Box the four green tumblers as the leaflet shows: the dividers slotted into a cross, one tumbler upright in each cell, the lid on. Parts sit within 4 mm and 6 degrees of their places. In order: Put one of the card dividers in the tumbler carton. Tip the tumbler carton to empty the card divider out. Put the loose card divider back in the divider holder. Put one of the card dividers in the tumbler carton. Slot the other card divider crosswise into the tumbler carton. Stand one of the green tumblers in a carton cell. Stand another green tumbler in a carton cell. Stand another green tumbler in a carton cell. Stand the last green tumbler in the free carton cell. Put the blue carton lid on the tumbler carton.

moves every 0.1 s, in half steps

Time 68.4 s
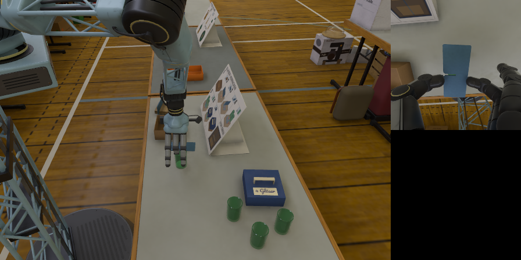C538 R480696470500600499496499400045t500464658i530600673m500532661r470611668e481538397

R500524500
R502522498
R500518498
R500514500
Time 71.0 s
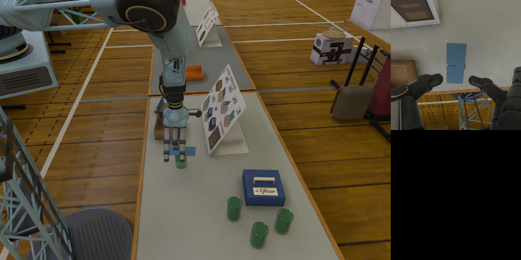C538 R480688470500600499495499400055t500460663i530625657m500538665r470625657e479530396

hold
hold
Rt500493506i500495504m500506505r500495504
Rt500476514i500485512m500523513r500485512
Rt500460514i500474518m500539514r500475517
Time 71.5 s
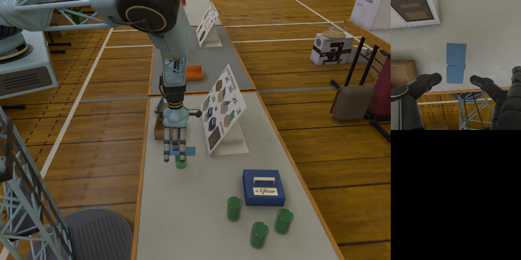C538 R480688470500600499495499400070t500453669i530620661m500546671r470620661e479530396

Rt500457507i500471517m500538508r500472516
Rm500530500r500479511
hold
Rt500493498
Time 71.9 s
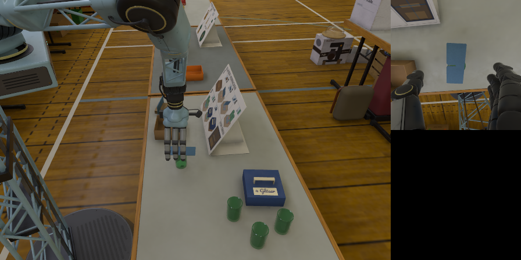C538 R480688470500600499495499400151t500412677i530593677m500586679r470593677e479531396

Rr500498501
R500500500500498500500t500499499i500497500m500498500r500497500
R500498500500492500500t500504500i500494501m500495500r500494500
R498496498500482500500t500508500i500491500m500491500r500492500
